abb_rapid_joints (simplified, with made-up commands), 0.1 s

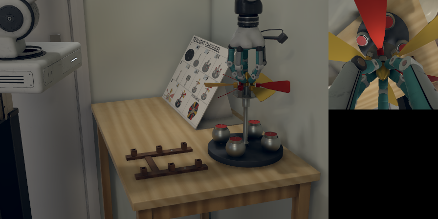R joints -16 44 77 0 58 170, 679 176 1020, 0 0 -100, -90 -44 0, 19, tips 0 -18 147, 17 -5 147, 10 14 146, -11 14 147, -17 -6 147. Torso joints 758. Base. Camera 655 -1158 1357, -16 94 -31, 99 16 -3
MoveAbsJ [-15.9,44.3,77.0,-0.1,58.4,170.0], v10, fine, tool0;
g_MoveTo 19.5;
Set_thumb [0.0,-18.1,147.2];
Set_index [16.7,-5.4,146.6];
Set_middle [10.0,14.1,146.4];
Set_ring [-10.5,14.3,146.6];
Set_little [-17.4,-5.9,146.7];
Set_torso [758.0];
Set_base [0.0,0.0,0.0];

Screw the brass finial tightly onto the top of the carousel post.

MoveAbsJ [-15.9,44.3,77.0,-0.1,58.5,168.5], v10, fine, tool0;
g_MoveTo 17.9;
Set_thumb [0.0,-19.1,147.2];
Set_index [17.7,-5.5,146.6];
Set_middle [11.0,14.1,146.4];
Set_ring [-10.5,15.3,146.6];
Set_little [-18.4,-5.9,146.7];
